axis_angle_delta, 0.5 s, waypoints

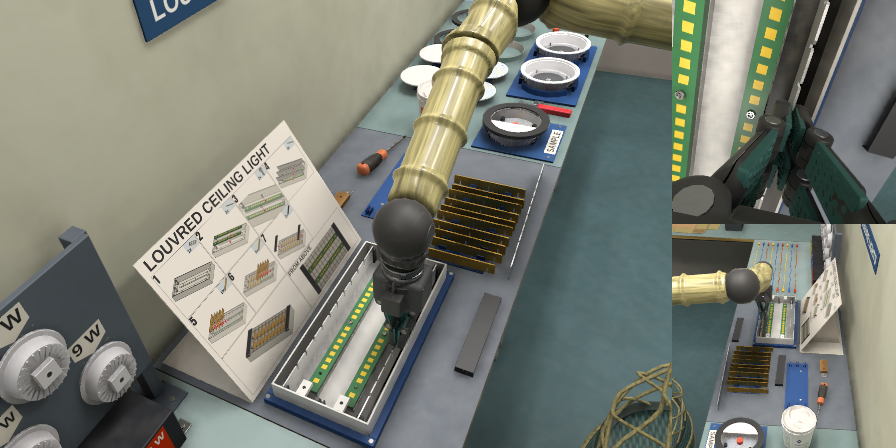R 669 171 47, 1 0 -100, -99 12 -1, 2. Camera 515 742 812, 31 -69 -66, -94 -34 -8

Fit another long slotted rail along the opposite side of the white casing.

position: 0.0 0.0 0.2; rotation: -0.90 0.44 0.03 0.4; gripper: 1.7
